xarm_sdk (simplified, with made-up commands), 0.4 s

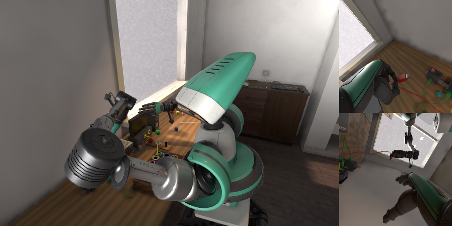R 517 -212 295, 85 51 -13, -44 82 35, 96, tips 15 -12 123, 21 106 124, 4 106 125, -13 107 122, -28 104 102. L 452 175 314, 16 -12 -98, -34 -94 6, 0, tips 17 -38 106, 19 -53 108, 7 -45 63, -10 -43 56, -22 -42 51. Base. Camera -47 621 746, 38 -83 -41, -91 -42 0
right.set_servo_cartesian([517.3, -212.5, 294.9, 110.9, 67.8, 140.7])
right.set_gripper_position(850)
right.move_thumb(15.0, -12.1, 123.0)
right.move_index(21.1, 105.7, 124.2)
right.move_middle(4.0, 106.4, 125.3)
right.move_ring(-12.5, 106.8, 121.6)
right.move_little(-28.1, 104.4, 102.2)
left.set_servo_cartesian([451.6, 174.6, 313.6, 176.3, -11.3, -19.3])
left.set_gripper_position(0)
left.move_thumb(16.7, -38.1, 105.8)
left.move_index(18.9, -53.4, 108.0)
left.move_middle(6.6, -45.3, 62.9)
left.move_ring(-10.3, -42.7, 56.2)
left.move_little(-22.3, -42.0, 51.3)
base.move(0.0, 0.0, 0.0)

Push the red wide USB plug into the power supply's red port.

right.set_servo_cartesian([517.1, -212.4, 295.1, 110.9, 67.8, 140.7])
right.move_thumb(14.9, -12.0, 123.1)
right.move_index(21.1, 105.6, 124.3)
right.move_middle(3.9, 106.3, 125.3)
right.move_ring(-12.6, 106.7, 121.6)
right.move_little(-28.2, 104.3, 102.2)
left.set_servo_cartesian([448.7, 184.4, 253.4, 174.8, -8.1, -16.7])
left.move_thumb(18.0, -41.6, 104.4)
left.move_index(19.9, -50.4, 106.0)
left.move_middle(6.6, -44.4, 65.3)
left.move_ring(-10.3, -41.7, 58.4)
left.move_little(-21.4, -41.0, 52.3)
base.move(0.0, 0.1, 0.0)
